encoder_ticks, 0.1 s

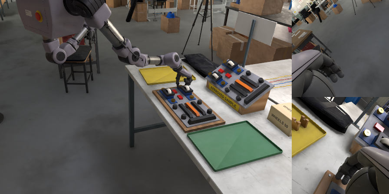R joints 33 2 41 -22 -43 40, 643 -342 40, 0 1 -100, 87 -49 0, 44, tips 16 12 125, 23 72 125, 5 71 125, -11 40 66, -27 37 59. L joints 3 -8 119 -28 -89 28, 441 302 217, 0 0 -100, -79 -61 0, 60, tips 15 -9 124, 24 -84 125, 5 -84 125, -11 -40 66, -27 -38 60. Torso joints 597. Base. Camera -609 -1061 773, 67 55 -50, 64 -76 2
2423,2076,2513,1803,1564,2508,44,16,12,125,23,72,125,5,71,125,-11,40,66,-27,37,59,2079,1956,3400,1724,1034,2362,60,15,-9,124,24,-84,125,5,-84,125,-11,-40,66,-27,-38,60,597,0,0,2048

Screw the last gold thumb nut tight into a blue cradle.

2460,2084,2447,1800,1595,2516,30,17,20,124,23,72,125,5,71,125,-11,40,66,-27,38,59,2079,1954,3399,1723,1034,2361,60,15,-9,124,24,-84,125,5,-85,125,-11,-40,65,-27,-38,60,597,0,0,2048
